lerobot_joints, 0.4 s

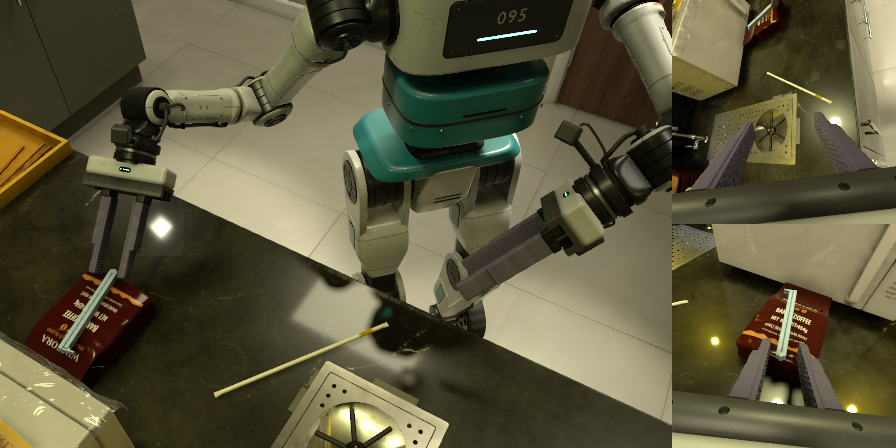R joints -30 16 77 121 -120 70 -21, 249 -658 69, 73 -38 -57, -47 -88 0, 36. L joints 68 2 -51 78 -98 76 -73, 484 -184 193, -4 -77 -64, -71 47 -53, 80. Torso joints 400. Camera 893 -484 839, -63 18 -76, 27 96 1
{"right_j1.pos": -30.1, "right_j2.pos": 16.3, "right_j3.pos": 77.2, "right_j4.pos": 120.9, "right_j5.pos": -119.9, "right_j6.pos": 70.5, "right_j7.pos": -21.0, "right_grip.pos": 28, "left_j1.pos": 68.1, "left_j2.pos": 1.7, "left_j3.pos": -50.6, "left_j4.pos": 77.9, "left_j5.pos": -97.7, "left_j6.pos": 75.6, "left_j7.pos": -73.2, "left_grip.pos": 62, "t1.pos": 400.4}

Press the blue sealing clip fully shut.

{"right_j1.pos": -30.4, "right_j2.pos": 16.5, "right_j3.pos": 77.8, "right_j4.pos": 121.5, "right_j5.pos": -119.5, "right_j6.pos": 71.2, "right_j7.pos": -20.4, "right_grip.pos": 55, "left_j1.pos": 68.1, "left_j2.pos": 1.8, "left_j3.pos": -50.6, "left_j4.pos": 77.9, "left_j5.pos": -97.7, "left_j6.pos": 75.6, "left_j7.pos": -73.2, "left_grip.pos": 62, "t1.pos": 400.4}
